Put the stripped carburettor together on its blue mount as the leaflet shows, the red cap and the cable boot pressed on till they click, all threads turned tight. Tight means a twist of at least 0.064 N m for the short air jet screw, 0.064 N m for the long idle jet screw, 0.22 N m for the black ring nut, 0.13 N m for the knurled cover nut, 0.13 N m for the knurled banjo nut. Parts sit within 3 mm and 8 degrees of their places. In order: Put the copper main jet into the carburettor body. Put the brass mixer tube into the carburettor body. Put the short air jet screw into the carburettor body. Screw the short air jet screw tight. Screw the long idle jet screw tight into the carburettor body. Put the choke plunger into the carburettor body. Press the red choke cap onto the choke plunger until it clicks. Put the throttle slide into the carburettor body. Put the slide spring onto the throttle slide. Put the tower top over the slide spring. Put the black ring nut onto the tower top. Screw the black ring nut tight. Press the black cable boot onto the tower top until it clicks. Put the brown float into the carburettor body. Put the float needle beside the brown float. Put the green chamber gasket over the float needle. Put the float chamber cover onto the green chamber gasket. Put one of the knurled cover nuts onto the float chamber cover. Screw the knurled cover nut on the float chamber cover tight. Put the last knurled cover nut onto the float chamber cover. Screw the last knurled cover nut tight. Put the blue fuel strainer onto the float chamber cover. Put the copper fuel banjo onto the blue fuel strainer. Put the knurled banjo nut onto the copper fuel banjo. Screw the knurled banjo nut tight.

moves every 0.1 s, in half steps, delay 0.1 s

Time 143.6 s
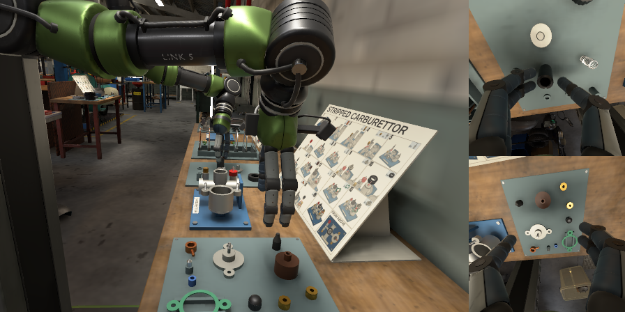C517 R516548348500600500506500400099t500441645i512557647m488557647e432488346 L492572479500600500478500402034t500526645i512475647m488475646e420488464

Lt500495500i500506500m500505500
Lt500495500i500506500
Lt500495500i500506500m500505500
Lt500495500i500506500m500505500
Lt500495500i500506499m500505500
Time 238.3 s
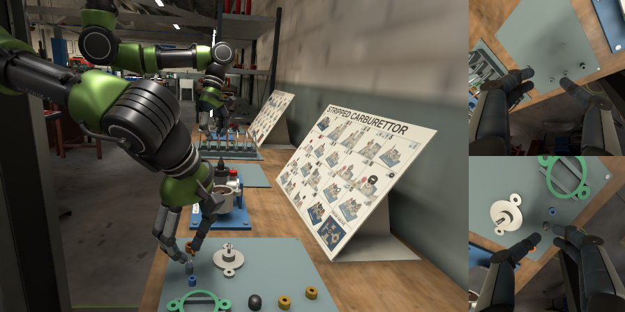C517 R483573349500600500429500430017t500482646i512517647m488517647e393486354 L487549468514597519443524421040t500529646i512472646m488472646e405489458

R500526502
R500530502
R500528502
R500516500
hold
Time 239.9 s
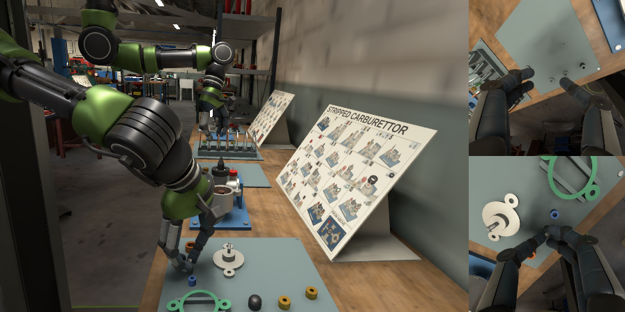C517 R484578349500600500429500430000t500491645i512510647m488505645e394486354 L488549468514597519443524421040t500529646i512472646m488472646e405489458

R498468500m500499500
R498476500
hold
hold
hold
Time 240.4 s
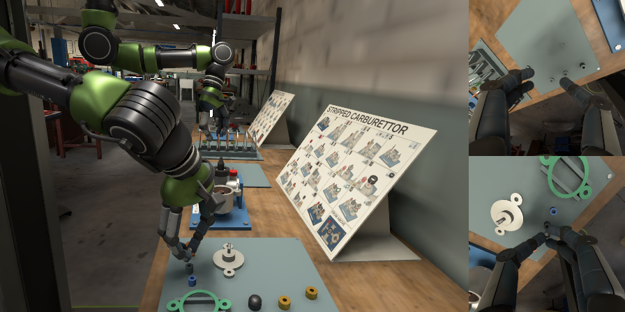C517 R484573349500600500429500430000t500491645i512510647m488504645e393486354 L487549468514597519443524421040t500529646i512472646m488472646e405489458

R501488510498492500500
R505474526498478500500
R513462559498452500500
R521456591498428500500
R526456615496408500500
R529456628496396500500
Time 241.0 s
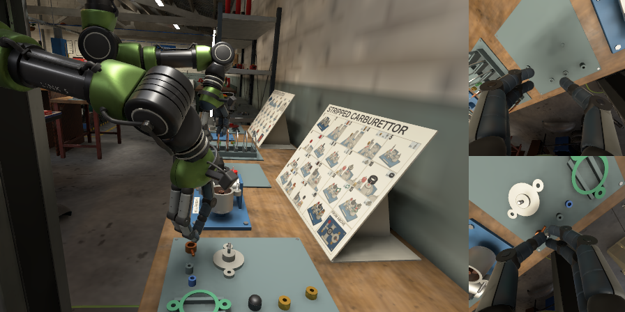C517 R486567361500600498455498410000t500491645i512510647m488504645e397487349 L487549468514597519443524421040t500529646i512472646m488472646e405489458

R529460630496394500500t500503499
R529464628496396500500t500504499i500495498m500499500
R524472613498408498500i500494498
R519482593500424498500
R511496561502450500500t500504498
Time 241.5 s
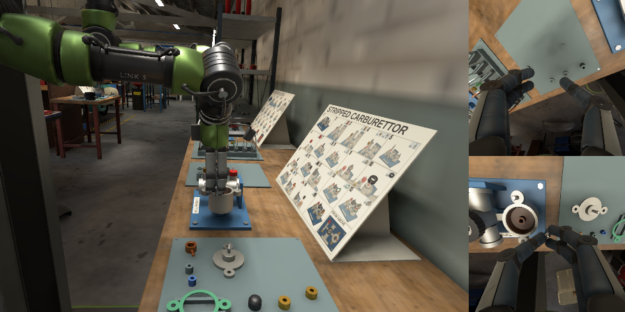C517 R493559388505600495531494405000t500491645i512510647m488503646e416489349 L488549468514597519443524421040t500529646i512472646m488472646e404489458

R506506532502472500500
Rt500503499
Rt500501500i500495498m500501500
hold
Rt500502499
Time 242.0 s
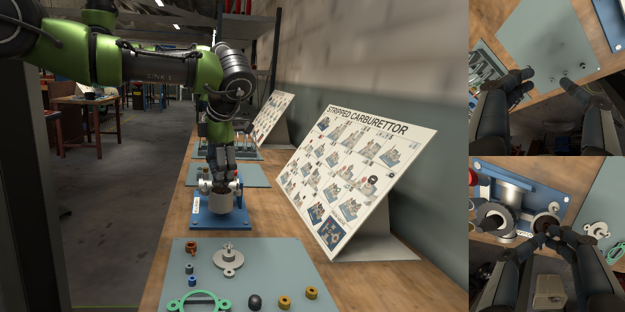C517 R494560395506600496548494412000t500491645i512510647m488504646e420489350 L487549468514597519443524421040t500529646i512472646m488472646e404489458

hold
R498500500
R498502502
R498506502
R500512500
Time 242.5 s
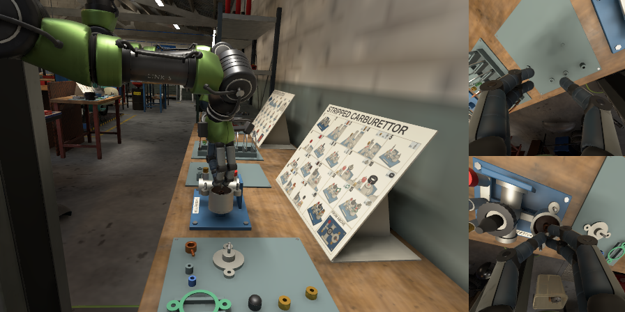C517 R494560395506600496548494412000t500491645i512510647m488504646e420489351 L487549468514597519443524421040t500529646i512472646m488472646e404489458

R498518500
R498514500
hold
hold
hold
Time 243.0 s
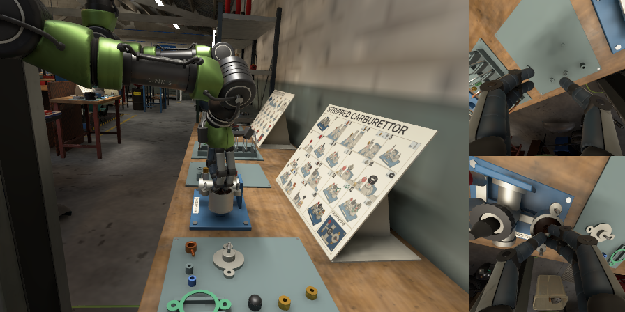C517 R494563395506600496548494412000t500491645i512510647m488504646e420489351 L488549468514597519443524421040t500529646i512472646m488472646e404489458

R498502498
R498504498i500496499
Rt500501500i500499500
Rt500499500i500501500m500501500
Rt500498500i500502500m500503500
Rt500496500i500503499m500504500
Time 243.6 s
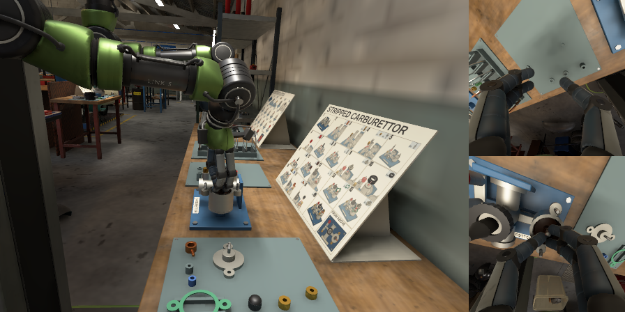C517 R494564395506600496548494412001t500490645i512511648m488505646e421489351 L487549468514597519443524421040t500529646i512472646m488472646e404489458

Rt500495500i500504499m500505500
R498500500i500503500m500507501
Ri500501500m500506501
Rm500505501
R498500500t500498501m500505502
Rm500506502
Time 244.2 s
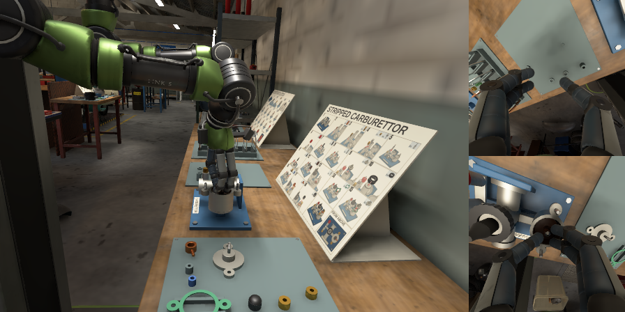C517 R494563395506600497547494412011t500486645i512515647m488512646e421489351 L487549468514597519443524421040t500529646i512472646m488472646e404489458

hold
Rt500497501m500506502
Rm500506502
R498500496m500507502
R497492486500504500500
R498486470500510502500t500493501i500503500m500511502
R497486434500520502500t500487500i500512500m500521501
R499490400502530502500t500482499i500520500m500521499
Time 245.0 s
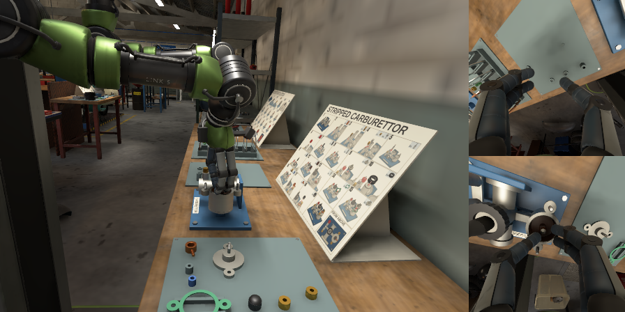C517 R495562390505600496542495410026t500478646i512518647m488523648e418489350 L488549468514597519443523421040t500529646i512472646m488472646e404489458

R497498372502538502500m500513499
R499502360502542502500m500505499
R500506352502544502500t500497500
R500508350502546502500
R500510352502546502500
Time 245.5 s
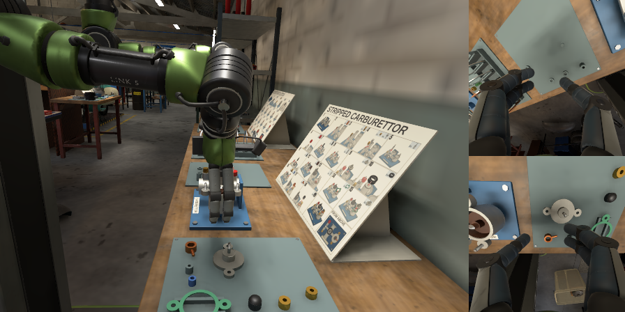C517 R495562358502600499511498401054t500464645i512535647m488535646e412489349 L487549468514597519443524421040t500529646i512472646m488472646e404489458

R498512354500544502500
R495516364500542502500
R490522381500536500500
R484534415500528500500
R481544449498518500500
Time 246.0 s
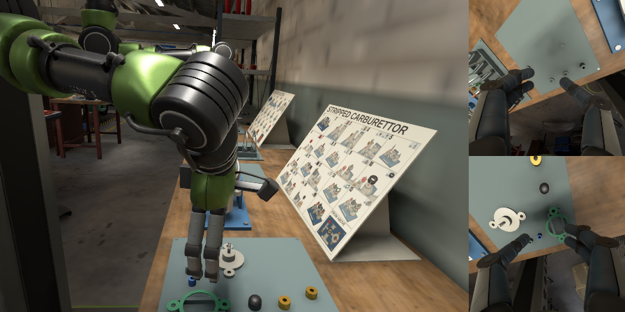C517 R494567330500600501481501402054t500464645i512535647m488535646e415489349 L488549468514597519443524421040t500529646i512472646m488472646e404489458

R479542477
R482532495498504500500
R488518501
hold
hold
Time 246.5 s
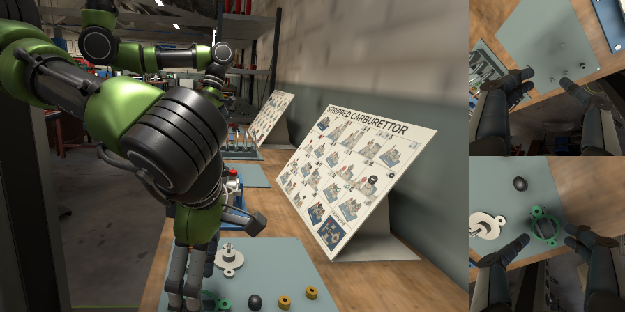C517 R491574327500600500476500403054t500464645i512535647m488535646e415489349 L487549468514597519443524421040t500529646i512472646m488472646e404489458

hold
R500510502
R500522504
R500528502
R500524502
R498518500
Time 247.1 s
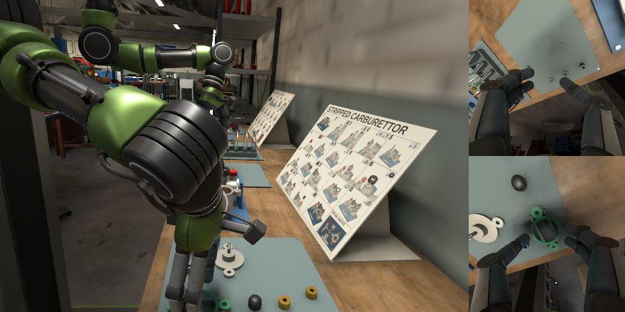C517 R491578328500600500476500403054t500464645i512535647m488535646e417489348 L487549468514597519443524421040t500529646i512472646m488472646e404489458

R498510500
R498504500
hold
hold
Rt500505500i500495500m500495500
hold
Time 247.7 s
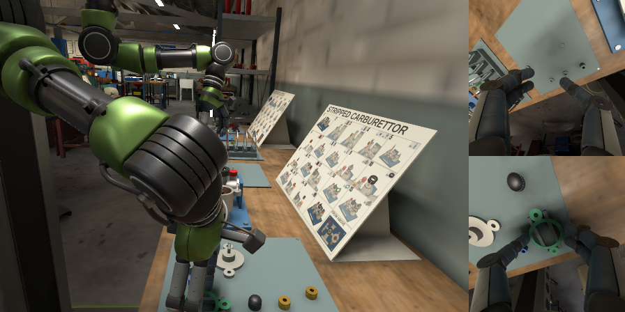C517 R491580328500600500476500403052t500465646i512534647m488534646e417489348 L487549468514597519443524421040t500529646i512472646m488472646e404489458

Rt500505500i500495500m500495500
Rt500501500i500494500m500495500
Rt500502500i500498500m500499500
Rt500506499i500496499m500496499
R498496500t500507499i500496499
R498488500i500495499m500496500
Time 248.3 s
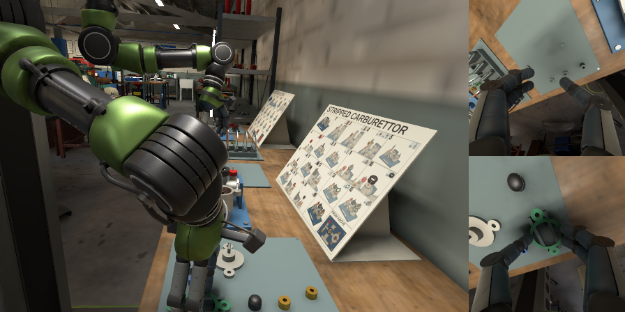C517 R491579328500600500476500403039t500472645i512528646m488528646e417489348 L487549468514597519443524421040t500529646i512472646m488472646e404489458

R498478500t500505499i500496499m500496500
R498470500
R498472502
hold
hold
